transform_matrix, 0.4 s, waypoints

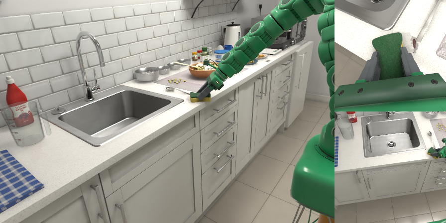R 662 -44 26, 56 43 -70, 61 -79 0, 45. Camera 14 878 455, 63 -66 -41, -75 -66 -8
matrix: 0.558 0.610 0.563 0.662 0.429 -0.792 0.434 -0.044 0.711 -0.001 -0.703 0.026; gripper: 0.045

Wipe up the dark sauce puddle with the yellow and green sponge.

matrix: 0.562 0.614 0.554 0.657 0.430 -0.789 0.438 0.026 0.706 -0.008 -0.708 0.023; gripper: 0.043
